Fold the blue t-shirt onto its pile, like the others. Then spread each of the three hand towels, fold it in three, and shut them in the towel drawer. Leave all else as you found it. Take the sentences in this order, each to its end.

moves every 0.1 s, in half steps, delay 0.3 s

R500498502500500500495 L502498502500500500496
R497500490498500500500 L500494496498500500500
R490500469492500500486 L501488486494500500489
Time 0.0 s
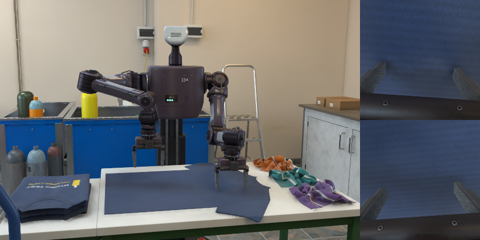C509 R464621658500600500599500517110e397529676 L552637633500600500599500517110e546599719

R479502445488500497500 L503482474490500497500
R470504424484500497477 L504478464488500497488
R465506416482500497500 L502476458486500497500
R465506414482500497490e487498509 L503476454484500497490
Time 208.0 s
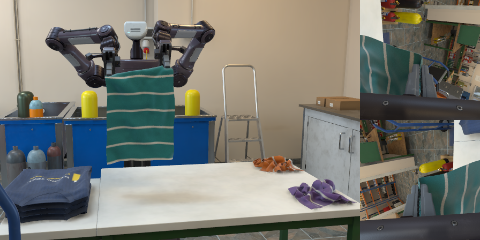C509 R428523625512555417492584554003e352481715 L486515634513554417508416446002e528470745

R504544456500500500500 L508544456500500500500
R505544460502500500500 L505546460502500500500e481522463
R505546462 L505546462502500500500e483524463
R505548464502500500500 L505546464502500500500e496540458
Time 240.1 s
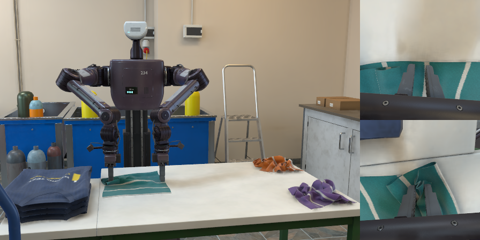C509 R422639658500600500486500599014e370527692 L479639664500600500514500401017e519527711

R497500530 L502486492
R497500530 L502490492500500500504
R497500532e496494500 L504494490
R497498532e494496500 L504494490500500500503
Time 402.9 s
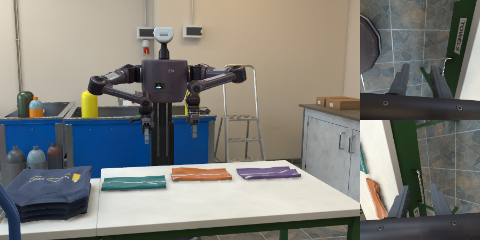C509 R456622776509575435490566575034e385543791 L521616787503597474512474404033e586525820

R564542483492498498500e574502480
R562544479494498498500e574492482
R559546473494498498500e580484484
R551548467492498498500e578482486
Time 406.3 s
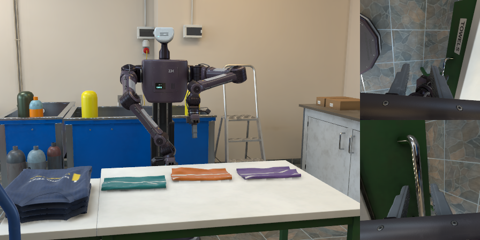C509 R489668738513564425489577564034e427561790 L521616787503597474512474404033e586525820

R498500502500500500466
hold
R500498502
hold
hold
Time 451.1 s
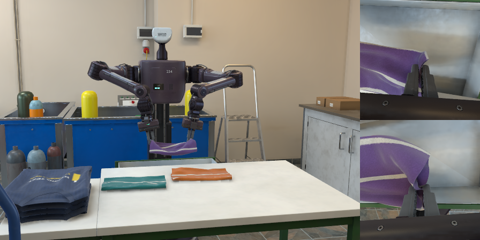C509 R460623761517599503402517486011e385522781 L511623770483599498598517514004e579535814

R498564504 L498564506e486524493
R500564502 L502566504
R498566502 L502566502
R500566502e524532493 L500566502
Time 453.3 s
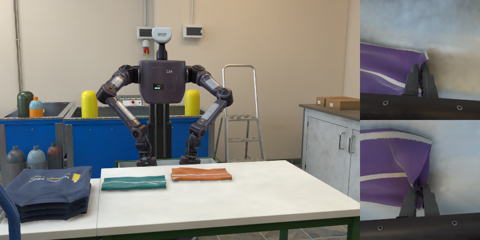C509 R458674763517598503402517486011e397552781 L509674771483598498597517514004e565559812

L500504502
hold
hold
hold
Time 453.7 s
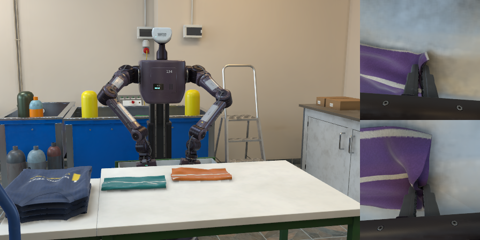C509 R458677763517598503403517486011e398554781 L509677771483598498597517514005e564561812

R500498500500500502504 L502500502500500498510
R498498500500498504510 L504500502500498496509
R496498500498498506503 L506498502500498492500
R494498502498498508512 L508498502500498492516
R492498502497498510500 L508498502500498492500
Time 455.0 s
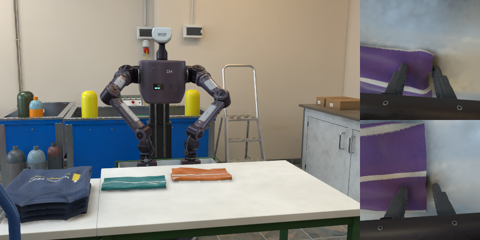C509 R454677762505600501402505483049e402553780 L513677772495600499598505517049e562560810

R494498500 L506498502
R498498502
R498500502
hold
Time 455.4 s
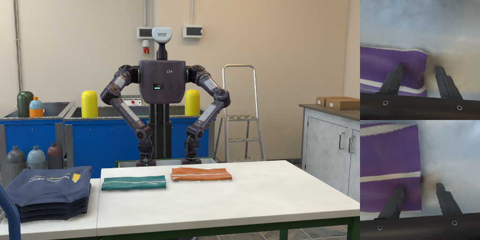C509 R453677762502600500401502483052e403552779 L515677773498600500599502517052e561560810

hold
R500476502 L500478502e504484494
R498452502500500500497 L502454502500500500497
R498430502 L504430502500500498497
R496418502500500502500 L504416502
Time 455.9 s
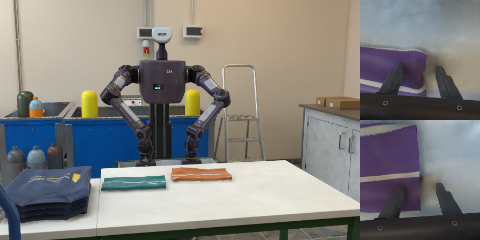C509 R452675762502600500401502483052e402551779 L515675773498600500599502517052e562559809

R498410500 L502408502e524454497
R498410502502500502500 L500410502e518452495
R500410502 L500410502502500498500
R500410500500500502500e490448497 L500410500
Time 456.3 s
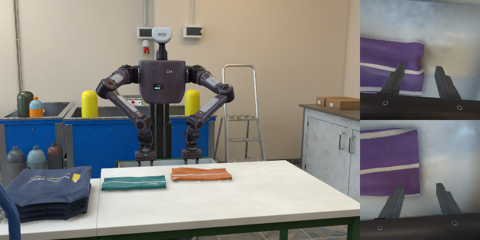C509 R452658762501600499401501483049e395541778 L516658773499600499599501517049e569550809

R504410496 L498410496
R510412493 L497412490
R517418479 L495418476
R524426463 L498428460e483450481
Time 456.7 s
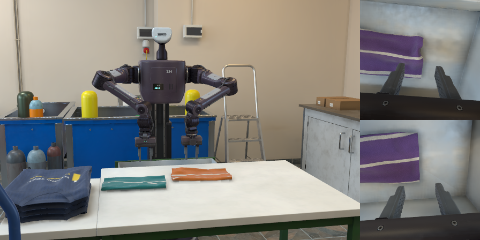C509 R452638761500600499401500483049e391530778 L516638772500600500599500517049e573540809

R527446443 L509448440e475442479
R526468431 L518468429e467446474
R519486443 L519484443e471466480
R512494463 L514492465
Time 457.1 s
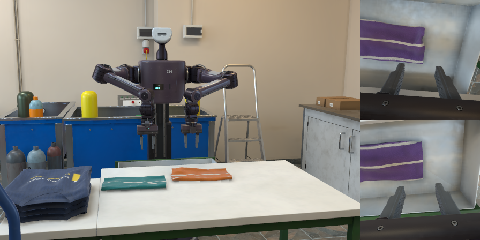C509 R457622753500600500401500483049e394522777 L516623763500600500599500517049e570530806

R503496484 L507496486
hold
hold
R500498502
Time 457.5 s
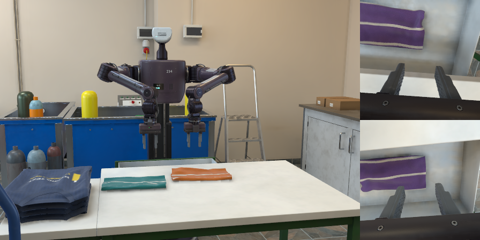C509 R460621743500600500401500483049e400521776 L519621754500600501599500517049e566525804

hold
hold
B502501500
B507503500
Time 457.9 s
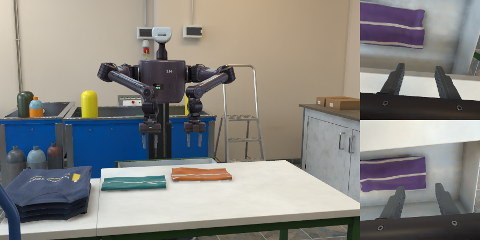C509 R460621743500600500401500483049e400521776 L519621754500600500599500517049e566525804

B514505499
B521508499
R502502498 B527511499
B533513498
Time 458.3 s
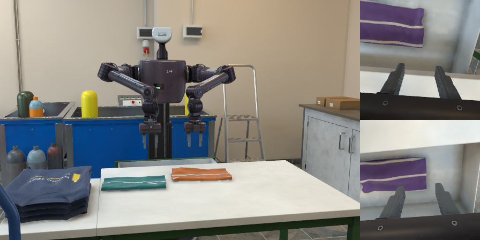C509 R461620741500600499401500483049e401521773 L520620752500600500599500517049e568525801

B538514498
B541516498
L500498502 B543517498
B545517498
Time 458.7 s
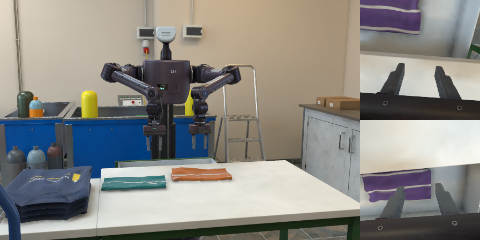C509 R468621728500600500401500484049e409521761 L527621738500600500599500516049e575525788

B545517498
B543517498
B540515498
B537514498
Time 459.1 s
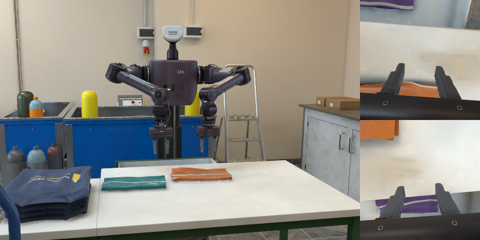C509 R478621710500600500401500484049e418521743 L537621719500600500599500516049e585525769

B533513498
B527511498
B521508499
B514505500
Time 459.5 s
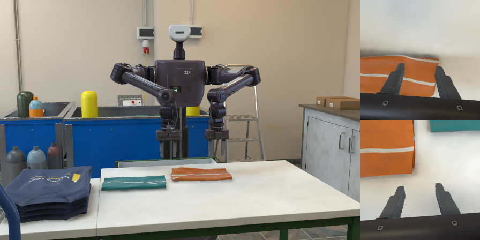C509 R486621695500600500401500485049e427521728 L546621704500600500599500515049e594525753

B507502500
hold
hold
hold
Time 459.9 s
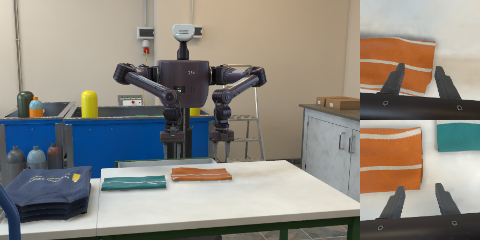C509 R490621688500600500401500485049e430521722 L549621697500600500599500515049e598525747

hold
hold
hold
hold
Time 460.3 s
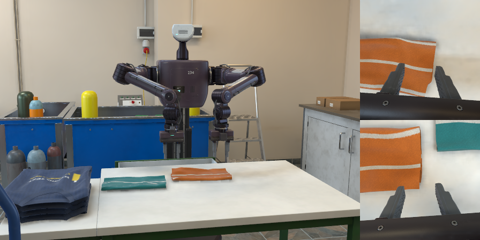C509 R489620689500600500401500485049e430521722 L549620698500600500599500515049e597525747

hold
hold
R504514500500500498500 L504514498500500502500
R510532496500502496497 L510532492500502504500
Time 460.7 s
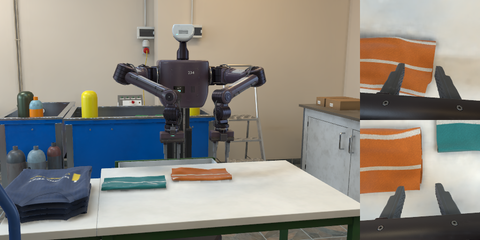C509 R489621689500600500401500485049e430521722 L549621698500600500599500515049e597525747

R514550493500504496500 L514550489498504504500
R516556491500504494500 L517556487498504506500
R514546495500502494500 L514546491
R508528498 L508528496498500504500
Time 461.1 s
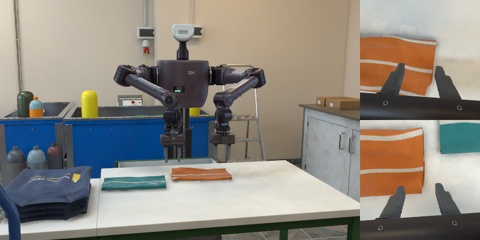C509 R491627687502600500401502487049e432525721 L550627696498600500599502513049e597529747

R504516502500500498500 L502516500498500502500
R500512502 L500510502
R498512502 L498512502
R498516502 L500516502
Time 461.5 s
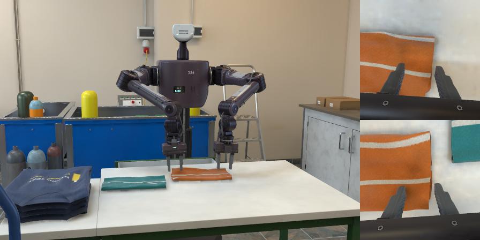C509 R493635686505600501401505488046e434530721 L553635694495600499599505512049e598533747

R500518502 L500518502
R500518502 L500518502
R500512502 L500512504
R500506502500500500496 L500506502500500500495
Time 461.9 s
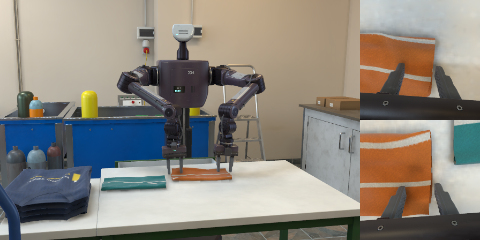C509 R493639686505600501401505488046e435532721 L552638694495600499599505513049e597535747

L500504502
R500504502500500500490 L500504502500500500491
R502504502500500498490 L498504502
R508502504500500498490 L496504502500500502486
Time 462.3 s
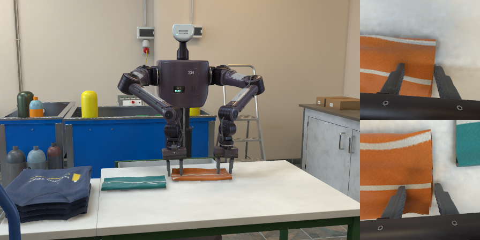C509 R493640686505600501401505488047e436533721 L552640694495600499599505513049e596536747

R506502504 L494504502
R506502504500500498496 L492504502500502502481
R504502502 L488504502
R502502502500500498495 L494504502500500502490e494496498
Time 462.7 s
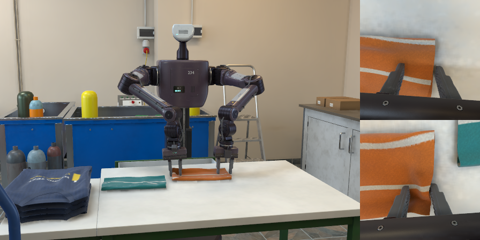C509 R494640686506600501401506488034e436534721 L552640694495600499599505513049e596536747

L496504502e496498500
R502502504500500498495 L498504502500500502497
R504502504 L496504502
R504504502500500498495 L496504502500500502494
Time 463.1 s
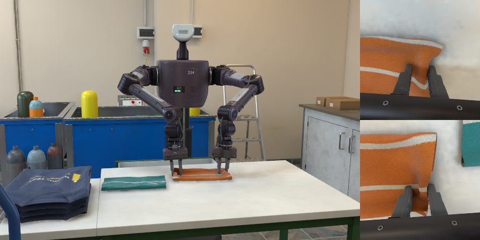C509 R495640686508600501401508488026e436534721 L550640694493600499599507512025e595536746

R504504502 L496504502
R502502502500500498496 L496504502500500504495
R504502502500500496500 L494504502
R504504504502500494495 L496504502498498504496
